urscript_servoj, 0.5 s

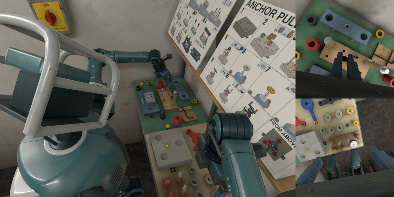R joints 116 33 -89 107 -65 98 -104, 383 -97 1122, 0 0 -100, 0 -100 0, 110. L joints 96 94 -97 104 -103 67 31, 433 534 963, 40 13 -91, 31 -95 0, 12. Torso joints 386. Base. Camera 202 -268 1605, 9 72 -69, 99 -16 -3
servoj([2.0226, 0.5718, -1.5480, 1.8632, -1.1263, 1.7107, -1.8123]) # right
rq_move(0) # right
servoj([1.6780, 1.6348, -1.7016, 1.8093, -1.7972, 1.1693, 0.5336]) # left
rq_move(227) # left
set_torso([0.386])
set_base([0.000, 0.000, 0.0000])

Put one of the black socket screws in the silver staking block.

servoj([2.0246, 0.5723, -1.5505, 1.8644, -1.1255, 1.7085, -1.8126]) # right
servoj([1.7821, 2.0236, -1.7579, 2.1150, -1.8175, 1.2241, 0.4298]) # left
rq_move(255) # left
set_base([0.000, 0.000, 0.0001])
